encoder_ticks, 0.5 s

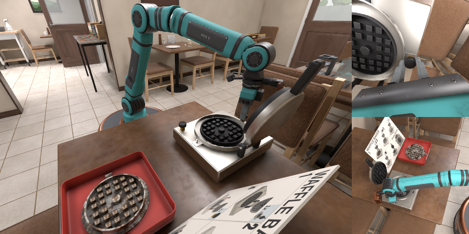R joints -20 20 86 0 74 -8, 801 269 851, 0 0 -100, -47 88 0, 28. Camera 1151 -236 1200, -74 40 -54, 49 87 -2
1820,2273,3025,2047,2893,1953,28

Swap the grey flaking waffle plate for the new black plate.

1821,2271,3028,2050,2888,1309,43
